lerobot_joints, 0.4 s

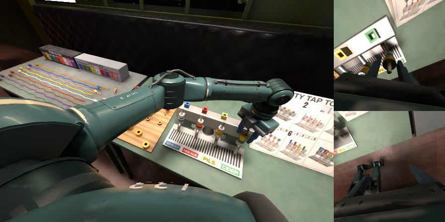R joints 9 111 13 121 -61 97 -147, 309 -368 384, 0 0 -100, 0 -100 0, 110. L joints 78 -3 -85 58 77 -89 25, 516 -58 149, 0 0 -100, -58 -81 0, 42. Torso joints 436. Base. Head 32 45. Camera 99 43 586, 60 37 -71, 52 -85 0
{"right_j1.pos": 8.7, "right_j2.pos": 111.0, "right_j3.pos": 12.5, "right_j4.pos": 121.0, "right_j5.pos": -60.9, "right_j6.pos": 96.7, "right_j7.pos": -146.6, "right_grip.pos": 100, "left_j1.pos": 78.1, "left_j2.pos": -3.0, "left_j3.pos": -84.9, "left_j4.pos": 58.1, "left_j5.pos": 76.7, "left_j6.pos": -88.6, "left_j7.pos": 25.3, "left_grip.pos": 39, "t1.pos": 435.6, "forward.pos": 0.0, "left.pos": 0.0, "turn_left.pos": 0.0, "pan.pos": 31.6, "tilt.pos": 45.0}

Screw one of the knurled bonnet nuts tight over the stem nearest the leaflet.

{"right_j1.pos": 8.7, "right_j2.pos": 110.9, "right_j3.pos": 12.5, "right_j4.pos": 121.1, "right_j5.pos": -61.1, "right_j6.pos": 96.6, "right_j7.pos": -146.6, "right_grip.pos": 100, "left_j1.pos": 76.4, "left_j2.pos": -3.4, "left_j3.pos": -82.0, "left_j4.pos": 57.6, "left_j5.pos": 73.8, "left_j6.pos": -90.2, "left_j7.pos": 76.3, "left_grip.pos": 39, "t1.pos": 436.4, "forward.pos": -0.1, "left.pos": 0.0, "turn_left.pos": 0.0, "pan.pos": 31.5, "tilt.pos": 45.0}
